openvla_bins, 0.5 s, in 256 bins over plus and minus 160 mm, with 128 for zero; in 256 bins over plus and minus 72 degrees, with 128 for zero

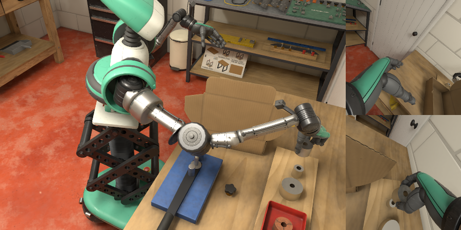R 453 108 1045, -2 77 64, 80 -37 47, 41, tips 14 15 124, 24 71 126, 6 72 125, -10 42 56, -22 41 51. L 193 -336 1432, 32 88 -34, -89 16 -42, 96, tips 15 12 123, 21 -106 124, 4 -106 125, -13 -107 122, -28 -104 102. Base. Camera 891, 1 -76 -65

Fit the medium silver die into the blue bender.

109 148 106 128 155 151 69 128 128 128 128 128 128 128 128 128 128 128 128 128 128 128 128 128 128 128 128 128 255 128 128 128 128 128 128 128 128 128 128 128 128 128 128 128 128 128 128
